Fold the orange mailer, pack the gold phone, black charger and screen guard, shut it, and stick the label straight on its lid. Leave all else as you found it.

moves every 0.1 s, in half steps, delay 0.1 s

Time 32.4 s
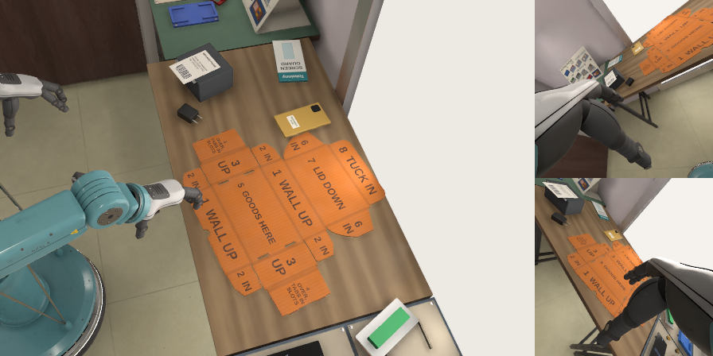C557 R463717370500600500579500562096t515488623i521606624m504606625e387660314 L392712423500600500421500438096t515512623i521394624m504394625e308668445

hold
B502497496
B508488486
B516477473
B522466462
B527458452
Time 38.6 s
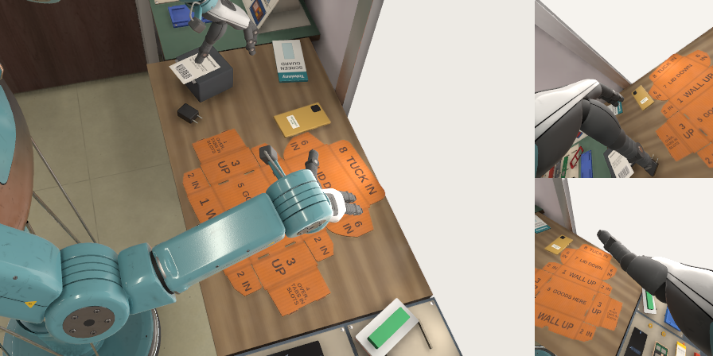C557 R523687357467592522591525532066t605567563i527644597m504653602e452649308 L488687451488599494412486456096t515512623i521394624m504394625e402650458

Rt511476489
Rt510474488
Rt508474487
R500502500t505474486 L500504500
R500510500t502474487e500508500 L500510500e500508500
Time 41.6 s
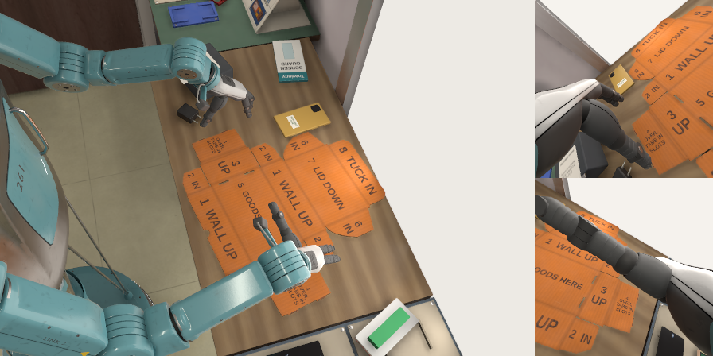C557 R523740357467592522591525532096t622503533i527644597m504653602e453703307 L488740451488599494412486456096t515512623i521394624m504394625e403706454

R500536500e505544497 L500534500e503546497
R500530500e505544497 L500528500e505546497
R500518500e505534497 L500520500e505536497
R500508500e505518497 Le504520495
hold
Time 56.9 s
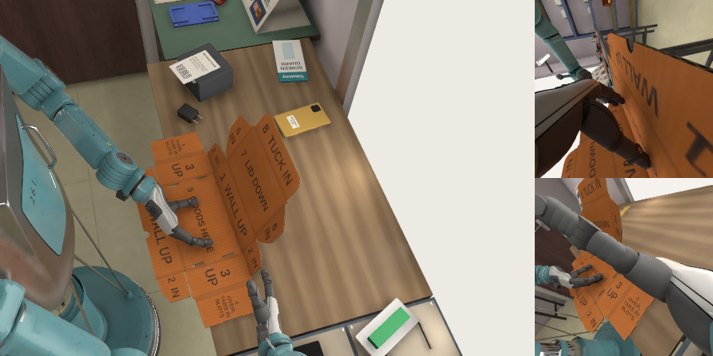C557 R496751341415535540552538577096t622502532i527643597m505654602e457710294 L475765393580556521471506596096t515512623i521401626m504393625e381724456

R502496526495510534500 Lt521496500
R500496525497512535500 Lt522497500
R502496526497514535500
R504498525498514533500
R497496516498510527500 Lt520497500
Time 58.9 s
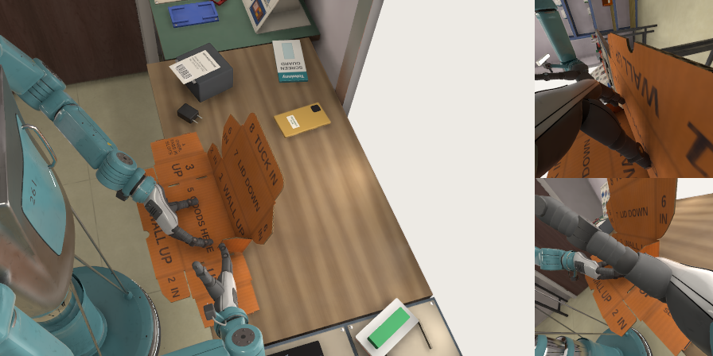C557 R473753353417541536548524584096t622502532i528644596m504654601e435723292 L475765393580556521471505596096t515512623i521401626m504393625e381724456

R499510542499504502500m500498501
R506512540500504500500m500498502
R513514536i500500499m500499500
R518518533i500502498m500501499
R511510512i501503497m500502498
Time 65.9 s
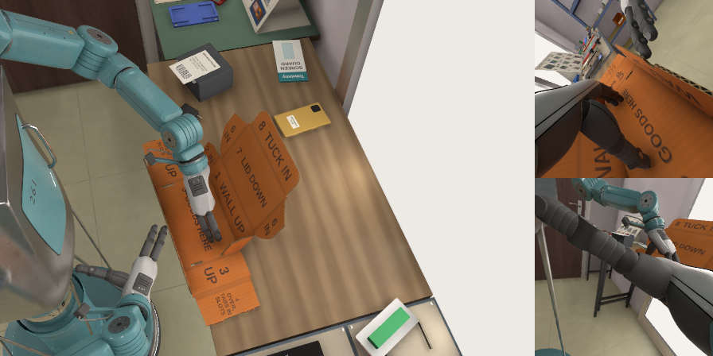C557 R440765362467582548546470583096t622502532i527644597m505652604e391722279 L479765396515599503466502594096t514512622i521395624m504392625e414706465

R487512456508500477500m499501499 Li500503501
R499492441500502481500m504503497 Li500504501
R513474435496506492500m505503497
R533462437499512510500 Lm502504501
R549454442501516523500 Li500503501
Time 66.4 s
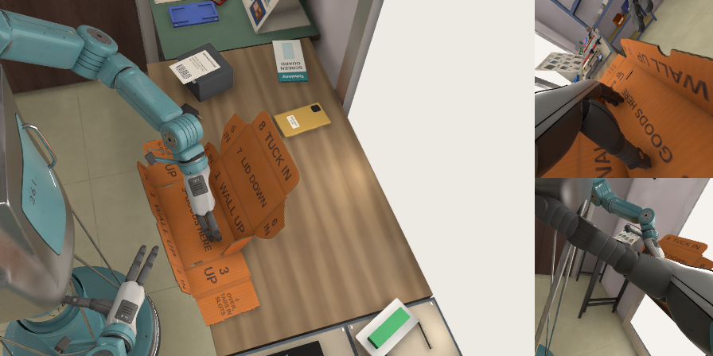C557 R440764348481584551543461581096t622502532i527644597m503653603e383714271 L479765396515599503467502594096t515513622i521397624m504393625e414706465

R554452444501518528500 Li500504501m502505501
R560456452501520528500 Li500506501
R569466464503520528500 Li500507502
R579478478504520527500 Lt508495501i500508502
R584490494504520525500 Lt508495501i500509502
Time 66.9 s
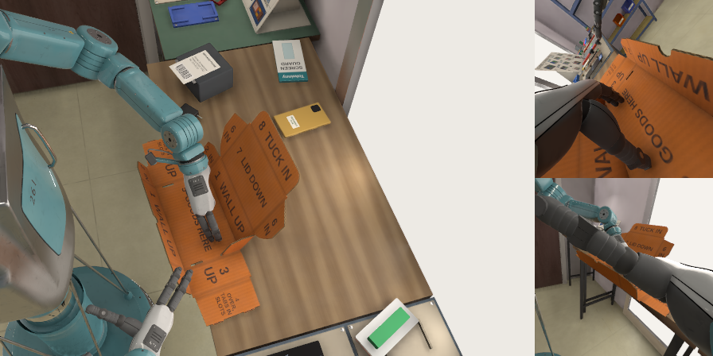C557 R456753336470577557565472571096t622502532i527644597m504653602e391711262 L479765396515599503467502594096t515513622i521398625m504393625e414706465

R589496504504520525500 Li500510502
R590498507507520523500 Li500511502
R591500511508522521500 Li501512503m501504501
R590506521508526521500
R588512533509530518500
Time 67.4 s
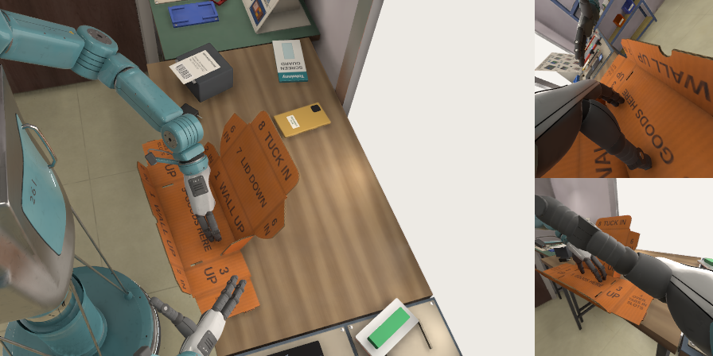C557 R479751338466566567582485556096t622502532i527644597m504653602e409716266 L479765396515599503467502594096t516513622i521399625m505395625e414706465

R583518542508532513500
R581520548509534511500
R582520550511536512500
R566516541508530509500 Lm500503501
R535510522 Lm500502501
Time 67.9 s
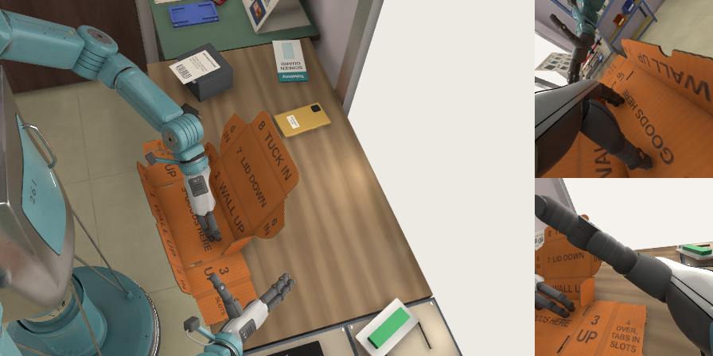C557 R501755350480555581596493528096t622502532i527644597m504653602e420722279 L479765396515599503467503594096t516513622i521399626m505395625e414706465

R511504506500504500500
hold
Lt506495501
hold
Lm500501500
R499502502
hold
Li502511502
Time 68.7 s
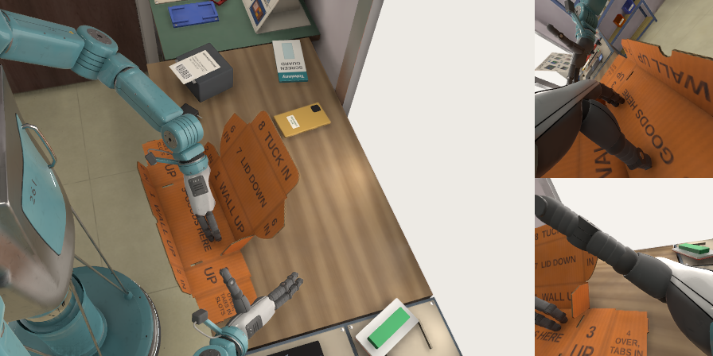C557 R504755352483554582597494525096t622502532i527644597m504653602e422724282 L479765396515599503467502594096t516513622i520399626m504394625e414706465

R502502501
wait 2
Rt500498501i500499501 Lm499500500
Rt494491521i498494507m500497503
Rt476482550i496482517m500484513
Rt449478567i495474521m500469519
Rt422489565i496474518m500468517
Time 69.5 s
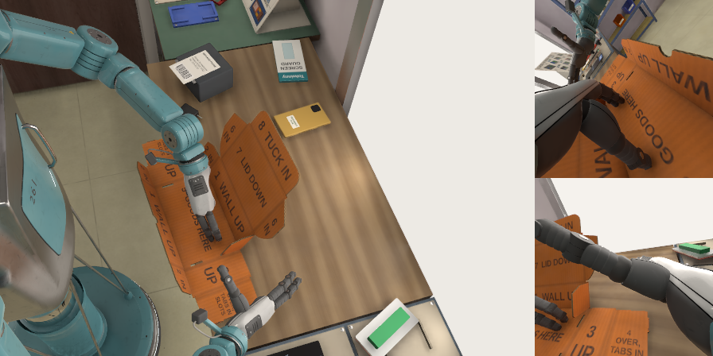C557 R504756352483554582597494525096t616494555i525637604m504648607e422724282 L479765396515599503467502594096t516513622i521399625m504394625e414706465

Rt416502543i498484510m500470510 Lt505495501
Ri499487506m500481504
Lm501499500
Rt490503501
Rm500499501
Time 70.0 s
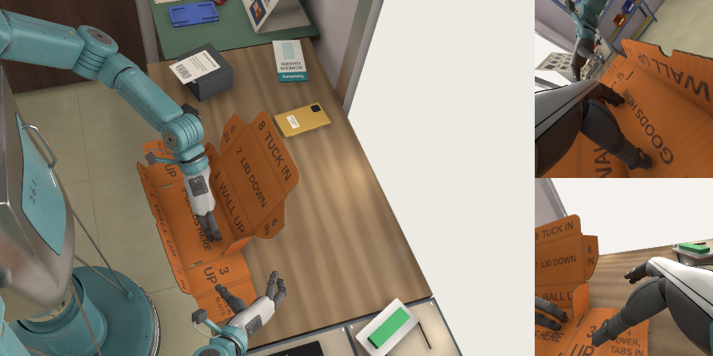C557 R504756352483554582597494525096t519487623i521605624m504607625e422724282 L479765396514599503466502594096t515513622i521399625m504394625e414706465

hold
hold
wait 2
R500500500484498499500 Lt505495501i502512503
R496500501470496496500e508490482 Lt504495501
R495500503462494494500 Li503511502
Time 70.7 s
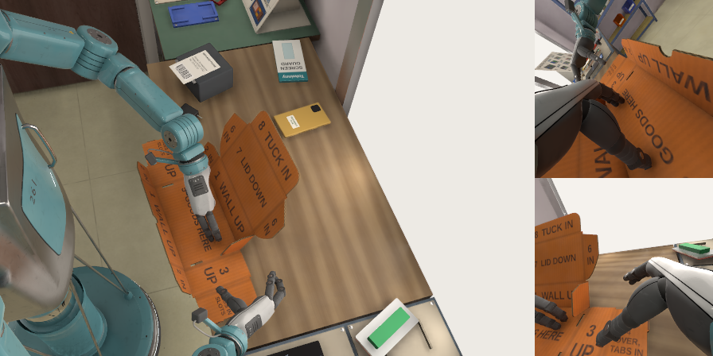C557 R503756352482558580597495526096t516488623i521603625m504606626e422723281 L479765396514599503466502594096t515513622i521399625m504394625e414706465

R492502504461492496500
R495500503461492496500
R495500503461494496500
R495502503462494494500 Li502512503m499500500
R495502503462492494500
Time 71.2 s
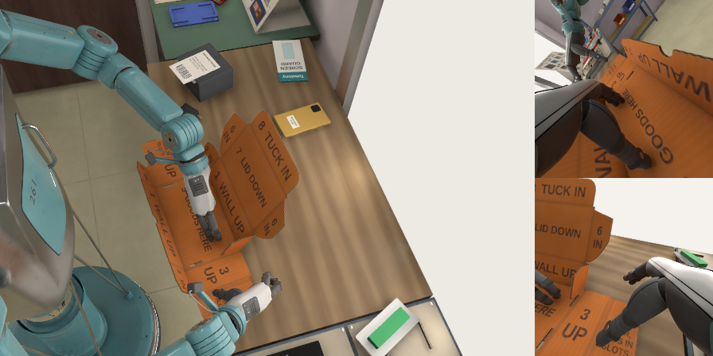C557 R501757351481582554595500532096t516488623i521603625m504606626e426721279 L479765396514599503466502594096t515513622i521399625m505393625e414706465

R495502503461492496500
R495502503461494496500 Li502511502
R494504504461494496500
R494504504461492496500 Li502510502
R494508504462492494500
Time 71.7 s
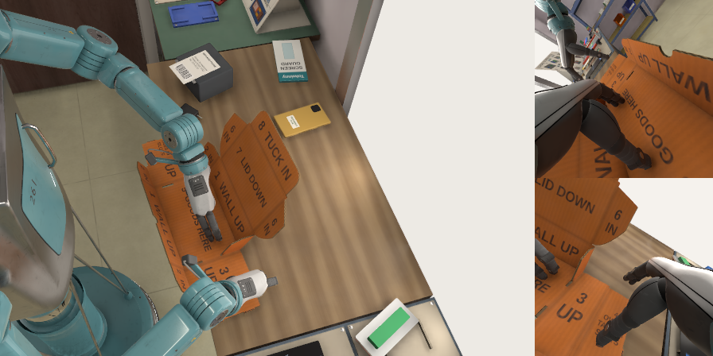C557 R499758351484596521593508537096t516488623i521603625m504606626e433720282 L479765396514599503466502594096t515513622i521399626m504393625e414706465

R492516504464494494500
R493526502476496496500 L491522503511500506500
R494532500490498499500 L491512501518500508500
R487526494 L494504500522502509500t501499501m501500500
R480514491 L494498500522502509500t497503501i503511502
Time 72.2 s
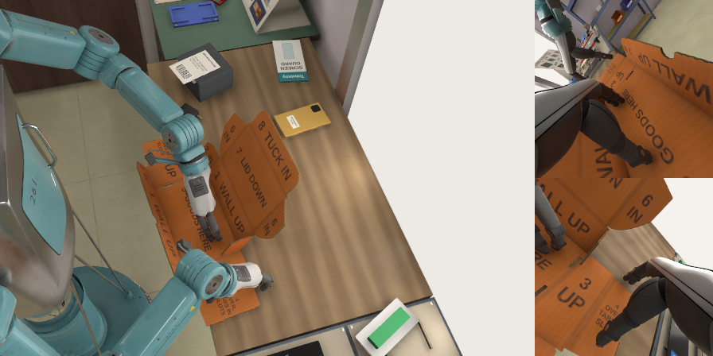C557 R498763350487599495592514538096t516488623i521603625m504606626e436721287 L479764396513599507466498594096t519509623i521399625m503393625e415705464

R476510490499506502500m500499500 L495502503517500506500
R477508492499512504500m500496501 L497506503511500504500t497502500
R478508495499514504500 Li500508502
R483508494499512504500m500494501
R487508496 Li499505501
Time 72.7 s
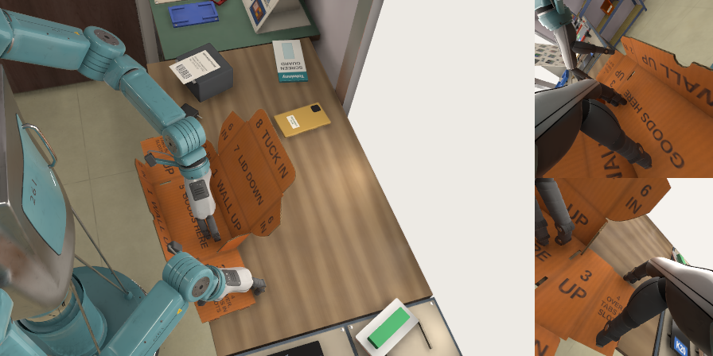C557 R493763349489599496594512532096t516488623i521604625m504610624e431722285 L478762396509598516466488593096t515512623i523405627m504393625e418703462

Rm499494501 Li499502500
Ri500503499 Li499499499
R496508499501502504500m499495502 Li499497499
Rm500495502
Rm500494502 Li499499500
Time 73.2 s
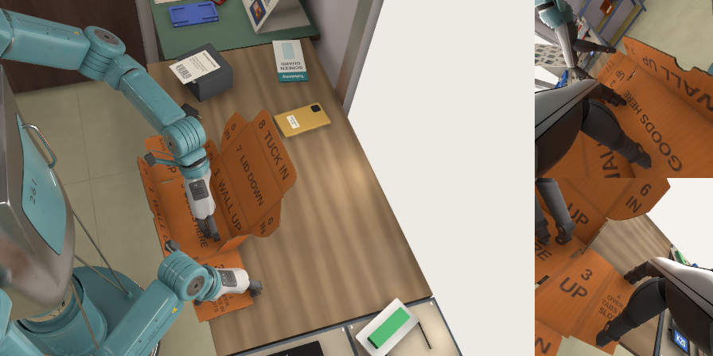C557 R492763348488599497595512529096t516488623i521606624m504608625e430723285 L478762396509598516467488594096t515512623i522406627m504393625e418703462

Ri500499500 L501510504502500501500i499499500
R499508497498500506500 L504504512497506501500i499498500
L508498521491514501500i500497499
R496508499 L513498530484522499500i500497499
L515504530479524499500i501493498
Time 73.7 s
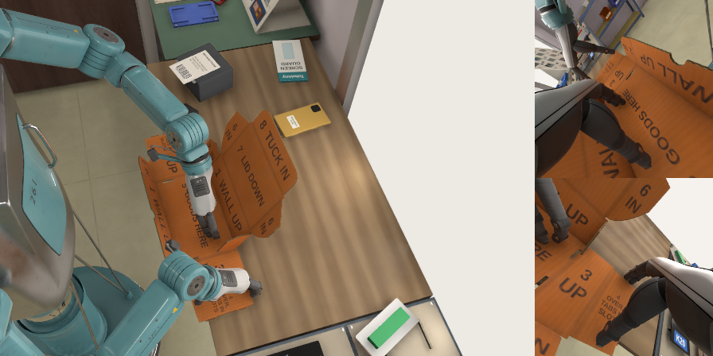C557 R492763348488599497595512529096t516488623i521606624m504606625e430723285 L478763398509599512472491596096t515512623i520403627m504393625e418703464

Rm499494501 L521510526485516499500i501492498
L526510517494508500500
L520506509498504499500
L513502504500504500500
Rm500495501 L509500505500506500500
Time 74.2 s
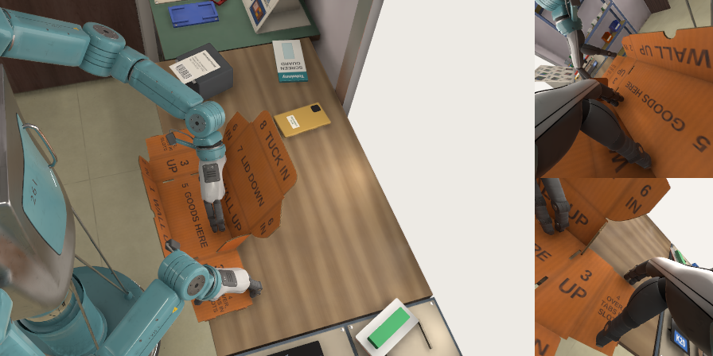C557 R492763348488599497595512529096t516488623i521606624m504606625e430723286 L484764403510599499484502599096t515512623i522394624m504393625e419702464

L511500504500506500500
Rm500496501 L509500503500506500500
L506502502501502498500
L482500496503488497500
R497504497 L459500489504474495500
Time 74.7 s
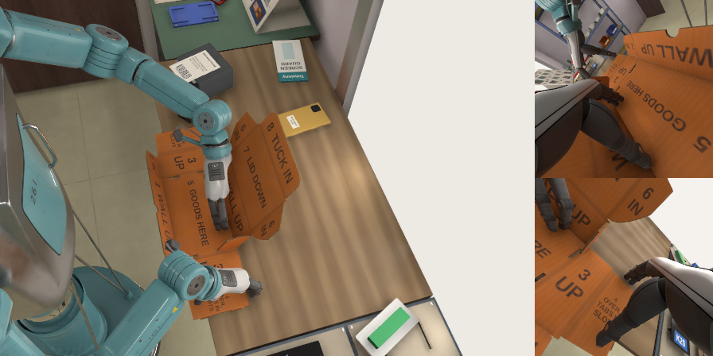C557 R492763348488599496595512529096t516488623i521606624m504605625e430723286 L486764404510599499489502599096t515512623i522394624m504393625e421701462

R501486498505502504500m500497501 L454506487502472494500
R508468501511502504500 L466514489501480496500
R514468502522504503500m500502500 L479522493500490500500
R514482502530506504500m500504499 L489528496
R512494502537506502500 L492530499t501500500
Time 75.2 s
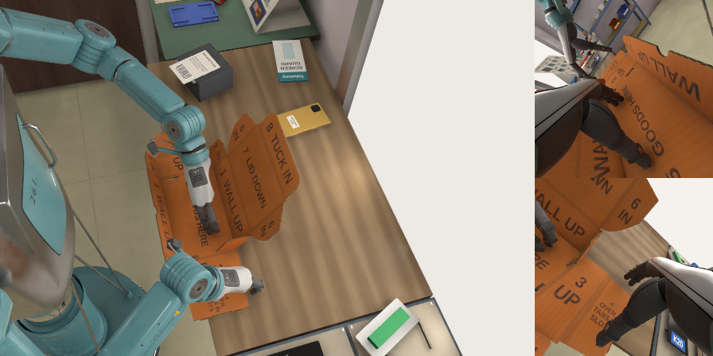C557 R493758349486599505595512529096t516488623i521606624m504603626e430722284 L478765402514599502471502596096t514512623i522394624m504393625e412704468

R512498502537506502500 Lt503499501m501500501
R513500500537506502500
R513500500537508502500 Lt504497501
R512500502537508502500 Lt505497501m502498501
R512500502537506502500
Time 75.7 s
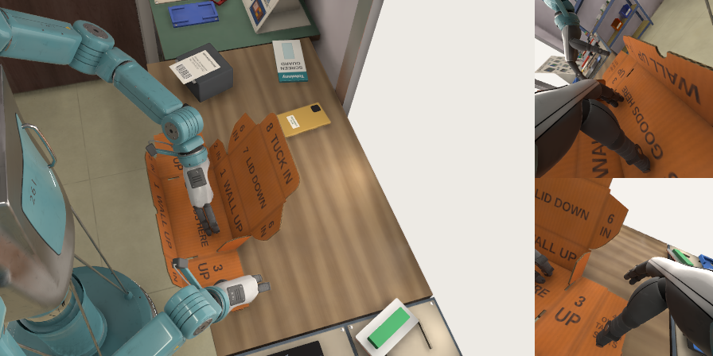C557 R496757350486591538597504526096t516488623i521606624m504606625e424722279 L478765401515599501470503595096t513514622i521394624m503395625e411705468

R512502502538506500500 Lt506496502i499500500
R512502502538506500500 Lt506496502m502497501
R509502503537506502500 L492528504
R511502504537508502500 Lt507495502m503497502
R512502502537508502500
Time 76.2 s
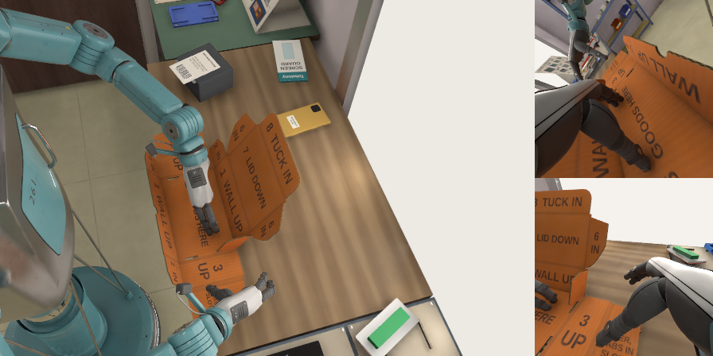C557 R498756352488572568598497521096t516488623i521606624m504606625e419721276 L478765401515599502470503595096t513514622i521394624m503395625e411705468

R512502502535506501500e493506508 Lt507495502
R508502501523504501500e495506509 Lt507495502i501500500m502497501
Lm502497500
Lt507495502
hold
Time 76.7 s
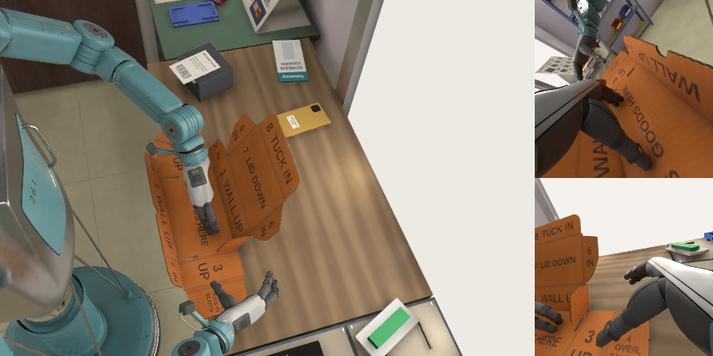C557 R501756353491554584599493515096t516488623i521606624m504606625e418722277 L478765401516599501470503595096t514513623i521395624m504394626e411705468

R499504508t500502501i500493502m500497500 Lt507494502m502497500
R489520541t500504501m500495500
R476534572500502500500t500505501m500495500 Lt508494502
R474534584500504500500t500503501m500499500 Li500498499m502496500
R476526580t500509503i500494501m500497501
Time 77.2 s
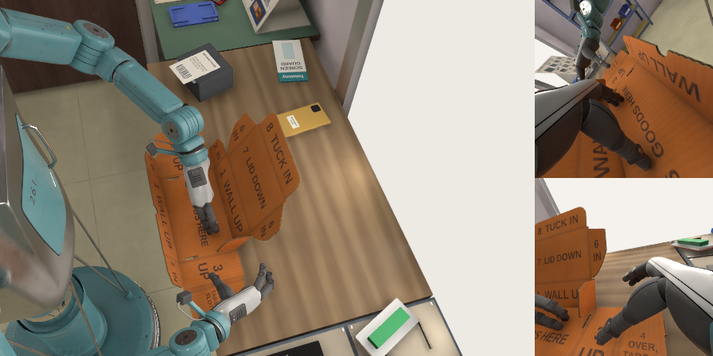C557 R498759361491554584599494514095t516491624i521600626m504602625e416724282 L478765401516599502470503595096t514513623i521395625m504394625e411705468

R479516569t499501500i500501500m500499500
R482508559t499505501i500498500m500497500 Lt508493502
R482500549496502499500t500509502i500495501m500495500 Li500497499
R479498539492502493500t500499500i500501500m500499500
R475494523484502486500t500496499i500503499m500501500e465506522 Li500497499
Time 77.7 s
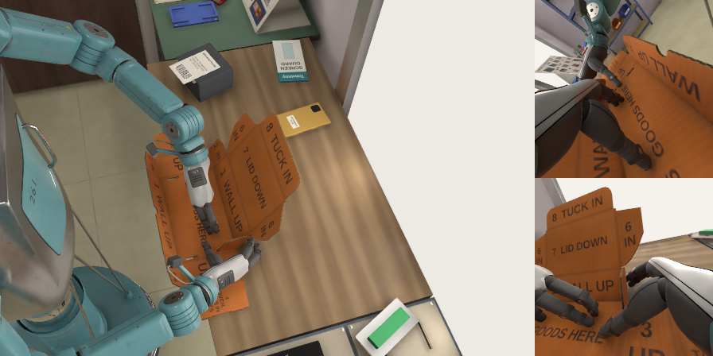C557 R492763379493555583599493513084t515498626i521596626m504599625e412729296 L478765402515599502471502596096t515513623i521395625m504394625e412705468

R474492508478502482500e463502509
R479498499480502485500i501502499e469500504 Li499500500m501497501
R484508497487500489500e480500502 Li500501501
R491514501i502499500e492500497 Lt508492503
R493522502496498499500t499499499e499500497
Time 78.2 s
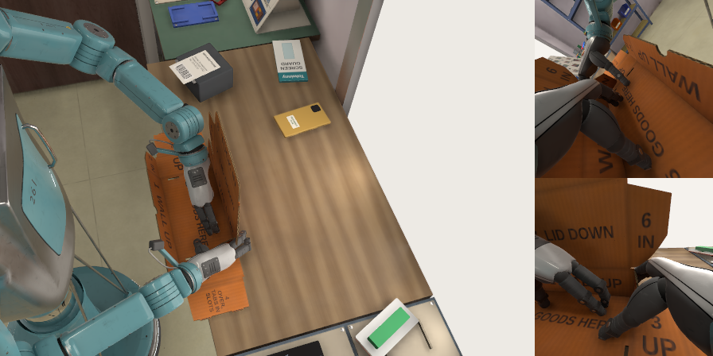C557 R487763380502567575598483512090t516495625i520602625m504599625e404730299 L478765402515599502471502596096t515513623i521393624m504394625e412705468

R493528502t497499499i501498501e501500496
R493532502t494499499i501497501 L491526501
R495530503t490499499 L491504501
Rt488498499i500496501 L489480507501498509500e503484516
Rt483500500 L485454527496490513500
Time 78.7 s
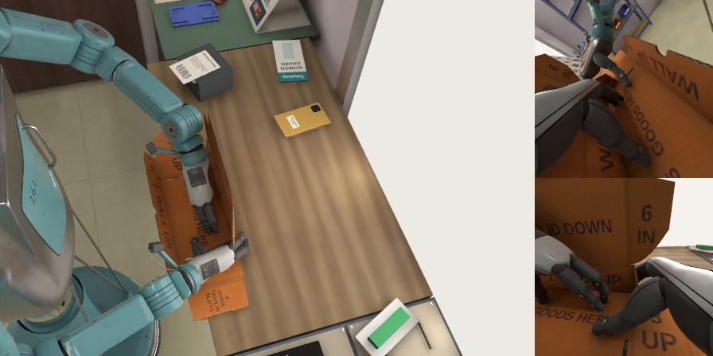C557 R487765380501567575598484512091t527494624i522600625m504599625e405730298 L477765402514599503471502596096t517511624i521394624m504391626e411704469

Rt482500500 L480436548491482520500t498501499m499502499
R494520500496500494500t480501500 L474436561489478526500t494506498m499503499
Rt478501499 L472440565489478528500t493506498
Rt476502499 L469444568486476529500t496505499
Rt475502499 L469444568486476529500
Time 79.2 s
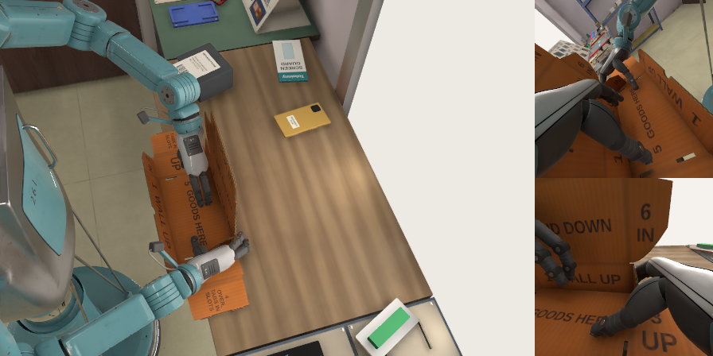C557 R487765381501566575598485512091t527493624i521599625m504599625e405730299 L470750413496600496456502590096t517510624i521394624m505393625e406697480

Rt476502499i500500501 L473452563488476530500
Rt474502499 L477462556489478528500
R494522498t473503498i500499501 L481476551489478528500
Rt470504497 L484486547488476530500
Rt484504500m500499500 L488494542488476530500
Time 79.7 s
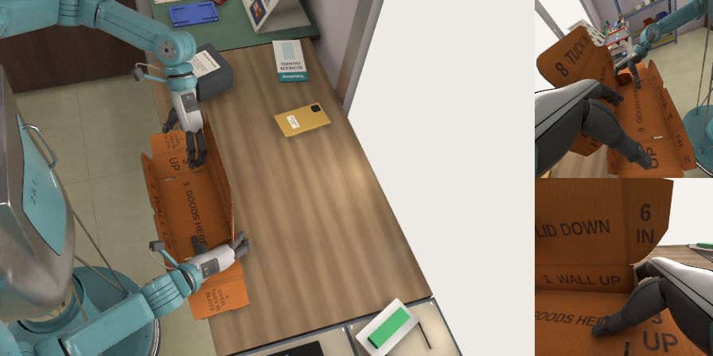C557 R487765381501566575598485512092t525493624i521601626m504599625e405730299 L462738429474595482438498578096t516512623i521394624m505393625e398689489

Rt489508501i500496501m500498500 L489498539489476528500
Rt491509502i500495501m500497500 L489502539489476528500
L489504539487476527500
Rt488507501 L488504536487476527500
Rt487505501i500498500 L486504535489478528500m499500500
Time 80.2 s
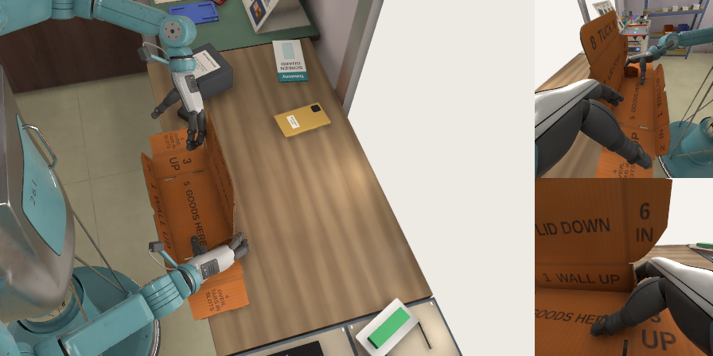C557 R487765380501567575598485512089t528494624i521599626m504597625e405730299 L458737439457582463424488563096t516512623i521394624m505393625e393688491

Rt487504501i500499500m500501500 L487506534489478528500
Rt487503501 L486506529489476528500
Ri500501500 L483508526489476528500e485492508
Rt487502500m500501500 L479508525489476528500
L479508520487476527500
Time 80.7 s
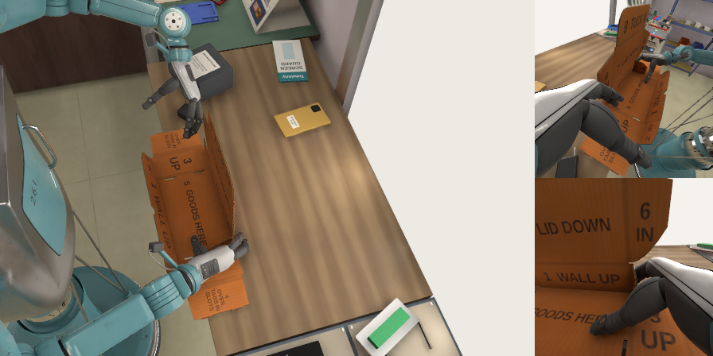C557 R487765380501567574598485513089t529494624i521599626m504597625e405730298 L453737446448565445416473548096t516512623i521394624m504393625e389687493

L477508518487476527500
L478508516489478528500
Rt487502501 L476510515489478528500
L475510513489476528500
L475508511489478526500
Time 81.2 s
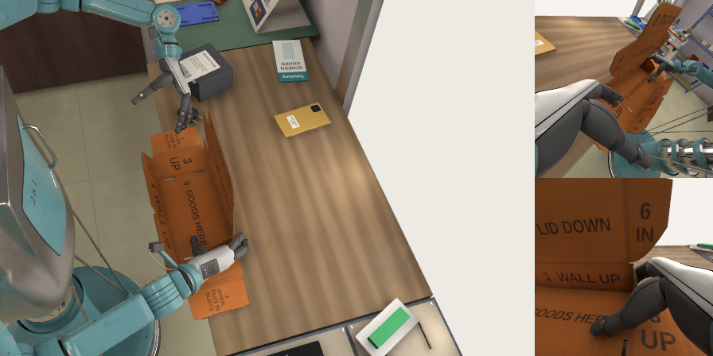C557 R487765380501567574598484513091t529493624i521600626m504598625e405730298 L447738450448544427417456534096t516512623i521394624m504393625e384686494

L485506508492486516500
hold
hold
hold
L500500500
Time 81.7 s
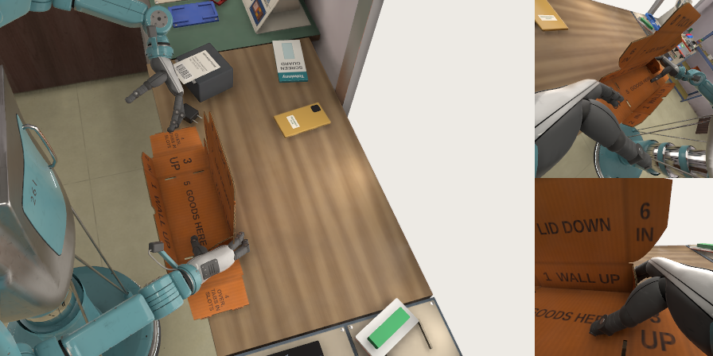C557 R487765380501567574598484513090t529493624i521600626m504598625e405730298 L444739451451534419419448527096t516512623i521394624m504393625e381686495

Lt502499501
Lt527482503i501490496m500494500
Lt553452493i503479489m501482496
Lt556423473i504472482m501469489
Lt526411455i504475481m501463480
Lt492427458m500476486
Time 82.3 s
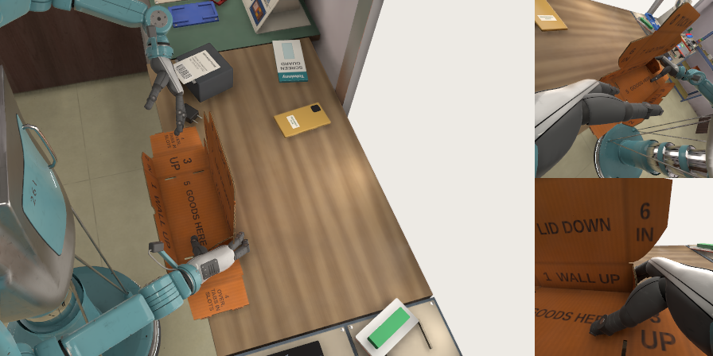C557 R487765380501567574598484512090t529493624i521600626m504598625e405730298 L444739451451534420419448527071t575456610i524372612m504369619e380686495

Lt479457474i502491491m500486488
Lt486483488i501496495m500494494
Lt490494498i501497496
Li500499499
Lt496498500i500499498m500499499e496512494
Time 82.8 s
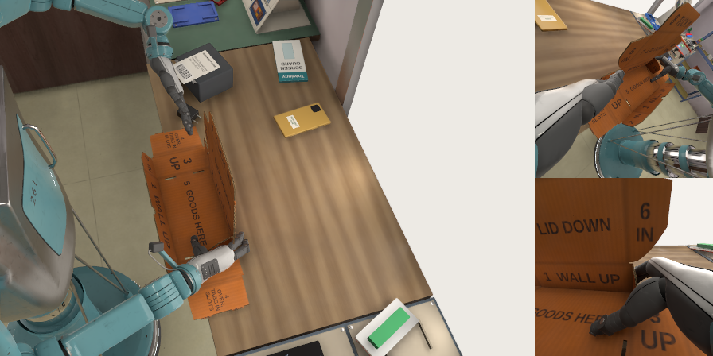C557 R487765380501567574598484513090t529493624i521600626m504598625e405730298 L444739451451534420419448527029t559398575i526361602m504347603e381686495

Lt498499500e493524489
Le492530487
Lt499499499i500496495e492532485
Le493532483
Le494532481
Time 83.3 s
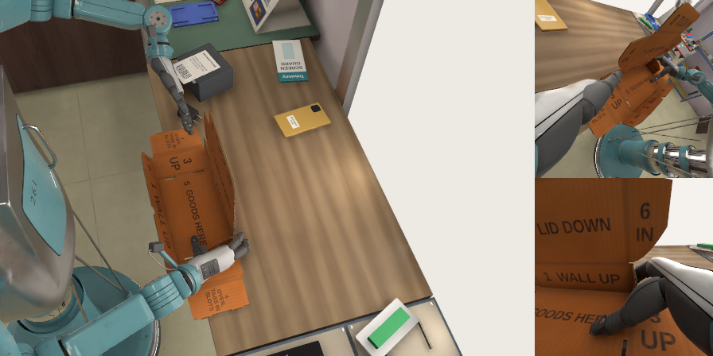C557 R487765380501567574598484513090t529493624i521600626m504598625e405730298 L444739451451534420419448527027t556396575i526362603m504347602e379691492

Li501495494e497526484
hold
hold
L505504504
L527522513496502501500i500501500
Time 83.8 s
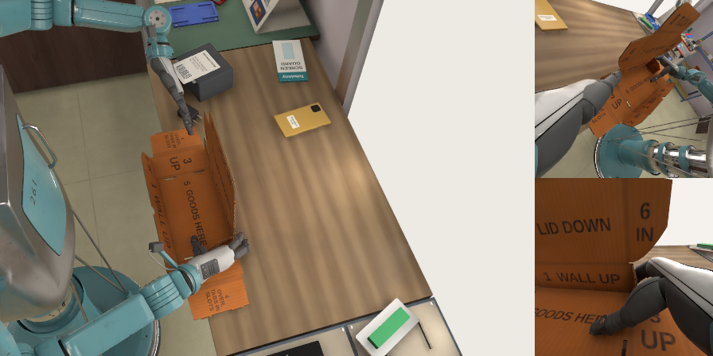C557 R487765380501567574598484513090t529493624i521600626m504598625e405730298 L444739451451534420419448527028t555396574i527359600m504347602e378696489

L551538519491504501500
L559542507491504501500
L553536492496504501500i500495494
Rt486503501 L528526480498502499500
L502516473
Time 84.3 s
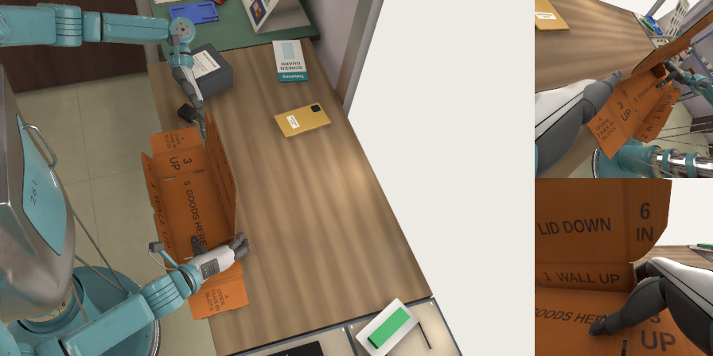C557 R487765380501567574598484512091t529493624i521600626m504598625e405730298 L456747453449529419420449532027t555396574i527361603m504347602e394702482

L475516473503504499500i499496494
Rt487506502i501497501 L458516475504508495500i497497495
Rt487507502m500499500 L452518474504510493500i496497496
Rt487508502i501496501 L454520468504510493500i495498496m500502502
Rt487510502i501496501m500498500 L459520463504512495500i495498496
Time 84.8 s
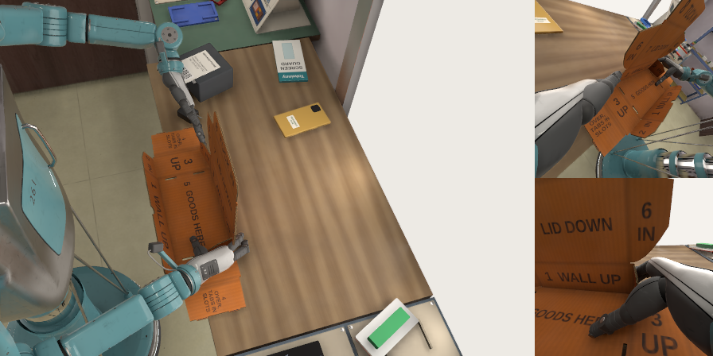C557 R486765380501567575598485512091t529492624i520599626m504598625e405730298 L449749448452537420415457531029t555396574i531358598m504346601e385703483

Rt487510502i500496501 L466520463504512495500i494498495m500501501
L473516466505508491500i497498496
Rt487509502i500499500 L480516466504506489500i497501498m500499499
Rt487508501 L489516463502506488500i499500498
L496516461502504488500
